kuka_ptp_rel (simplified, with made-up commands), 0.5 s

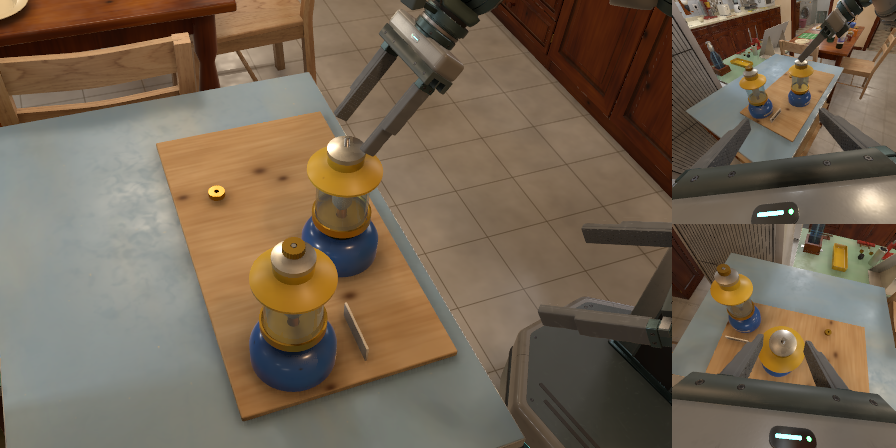R joints 82 54 -66 121 -122 93 66, 667 -303 271, 63 -6 -77, -10 -99 0, 76. L joints 51 31 -24 119 -102 81 0, 612 69 303, 35 -79 -51, -90 -44 7, 128. Torso joints 720. Camera 1146 358 929, -39 -57 -73, -85 52 5

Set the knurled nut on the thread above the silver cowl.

R: PTP_REL {A1 -0.55, A2 -0.67, A3 -0.11, A4 -10.09, A5 -1.88, A6 -3.15, A7 -5.25}
R: GRIP(72.6)
